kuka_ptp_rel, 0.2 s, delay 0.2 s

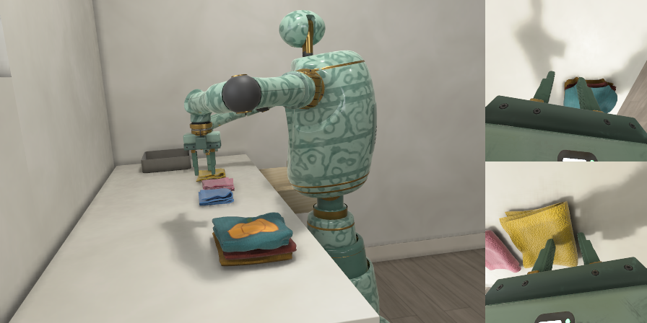R joints 79 37 -92 52 126 -88 19, 571 -313 835, -9 21 -97, 31 -92 -23, 42. L joints 108 73 -107 129 -123 100 -53, 369 316 980, 0 0 -100, -97 -23 0, 41. Torso joints 333. Base. Camera -66 1510 1282, 25 -94 -22, -97 -24 -6

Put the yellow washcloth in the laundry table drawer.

R: PTP_REL {A1 -0.05, A2 -0.05, A3 -0.02, A4 0.06, A5 -0.08, A6 0.10, A7 0.06}
